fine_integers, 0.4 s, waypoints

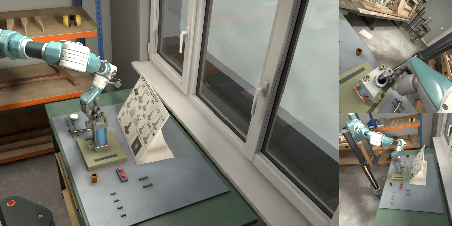R 248 -446 1003, -4 3 -100, -94 33 5, 0, tips 12 36 124, 17 59 125, 6 45 69, -10 42 62, -21 41 56. Base. Camera -837 -1258 1920, 77 30 -56, 40 -92 6
24847,-44624,100317,18084,-25485,-700,48,1222,3649,12436,1702,5863,12546,630,4530,6947,-999,4187,6220,-2140,4079,5627,0,0,0

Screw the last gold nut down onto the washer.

24916,-44648,100309,18066,-25504,-690,846,1535,3060,12453,1758,6338,12576,629,4521,6947,-1003,4184,6225,-2182,4080,5632,6,3,2
